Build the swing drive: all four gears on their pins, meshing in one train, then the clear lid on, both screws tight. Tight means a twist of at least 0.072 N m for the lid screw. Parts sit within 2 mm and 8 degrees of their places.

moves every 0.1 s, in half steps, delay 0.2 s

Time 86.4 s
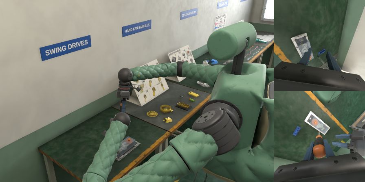C527 R477691567493597479527482406029e577657658 L463714538468578554469437571048e456689387

R537542504515480495500 L536534529457520554500
R522548498508490497500 L537534527453518553500
R515548495 L537536527450518551500
R509542495 L529540524453516544500
R506532496 L518544520463512535500
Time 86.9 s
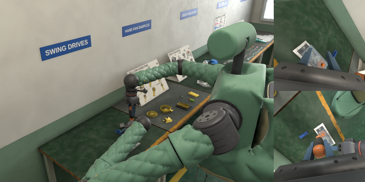C527 R489699570500600500552500415029e577655659 L473724546437568537516465592048e450690414

R504518495 L506540513476506523500e500494560
L496534505490502509500
L493526502
L493522502498500499500
L496510500
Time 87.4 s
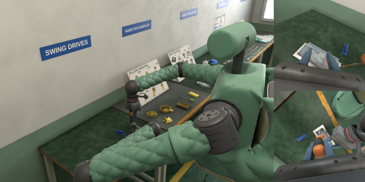C527 R490707569500600500552500415029e578659658 L476736551422557525530500595048e449688434

hold
L501500498
hold
hold
hold
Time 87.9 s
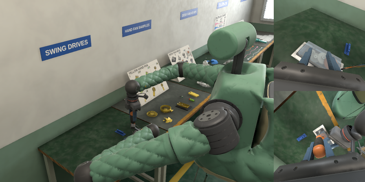C527 R490707569500600500552500415029e578659658 L475739552422557525530500595048e450689435

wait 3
R500502496
R500504496
R500506496
R501506496
R501508496500504500500
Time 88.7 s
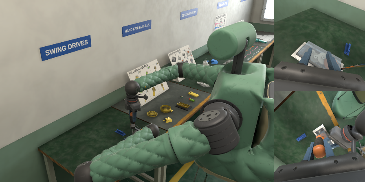C527 R490708569500600500552500415029e578659658 L475739552422557525530500595048e450689435

R501510496500516500500
R501510496499552502500
R501512498499588502500
R501512498498604499500
R501512498498608499500
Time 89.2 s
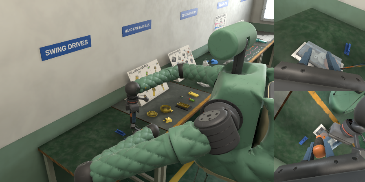C527 R490709569500600500526500404029e578661658 L475739552422557525530500595048e450689435

R501512496499610502500
R501512496499608502500
R501512496499608502500
R500512496499612502500e503528493
R500512496499608502500
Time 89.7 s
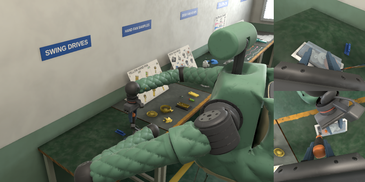C527 R490709569500600500431500428029e579667656 L475739552422557525530500595048e450689435

R501512498499610502500
R501512498499608504500
R501512498500610504500
R501512498501610503500
R499512497501610503500
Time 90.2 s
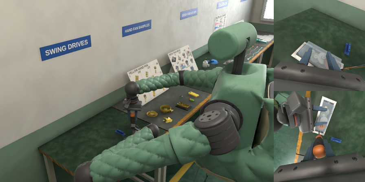C527 R490709569501600500403501522029e580673654 L475739552422557525530500595048e450689435

R499512497503610503500
R501512498503612503500
R501512498503610503500
R501512498503610503500
R501512498503608503500
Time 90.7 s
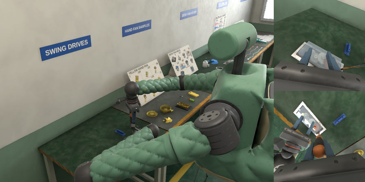C527 R490709569501600500471500596029e580682651 L475739552422557525530500595048e450689435

R501512498504610501500
R503512499504610501500
R503512499502612501500
R503512499502616501500
R503512499503616499500e503556465
